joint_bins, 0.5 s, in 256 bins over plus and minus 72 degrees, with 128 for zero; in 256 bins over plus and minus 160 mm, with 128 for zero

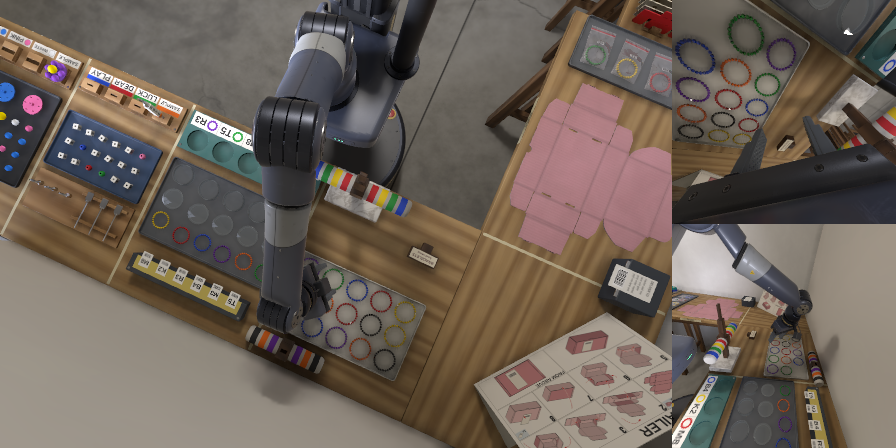R joints -17 52 67 19 76 -125, 514 213 165, -32 24 -92, -71 -71 6, 55. Torso joints 541. Base. Camera 441 212 1108, -6 -4 -100, -43 91 -1

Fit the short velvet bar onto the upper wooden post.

125 140 113 111 94 177 127 128 128 128 128
